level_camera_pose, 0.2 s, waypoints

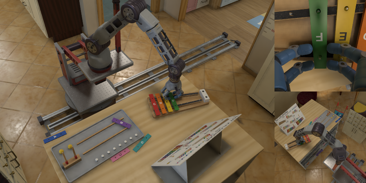R 238 1167 996, 0 100 0, -97 0 -24, 26, tips 18 -21 130, 18 21 130, -18 20 130, -18 -21 131. Base. Camera 1204, 2 75 66, 100 -2 0
R559792499500600500403500476026t500500500i500500500m500500500r500500500 B500500500

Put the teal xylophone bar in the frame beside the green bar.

R559784499500600499403500475025m500501500 B500499500
